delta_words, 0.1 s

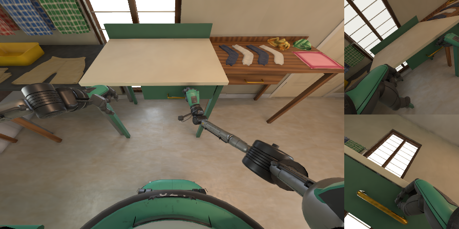R 81 513 548, -25 41 88, -8 -91 41, 0, tips 13 43 123, 24 44 123, 6 44 64, -10 42 57, -22 41 52. L -241 366 306, 11 98 16, -7 16 -98, 32, tips 15 -15 125, 15 -79 126, 7 -44 74, -10 -40 66, -22 -39 59. Base. Head 0 48. Camera 1295, 0 81 58, 100 0 0

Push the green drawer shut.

R down 1 away 2 tipaway 0t503517494i496493496m500501499r499501498l500500500 L down 1 away 2 tipaway 0 open 1t500499500i500500500m500500499r500500500l500500500 B500500500
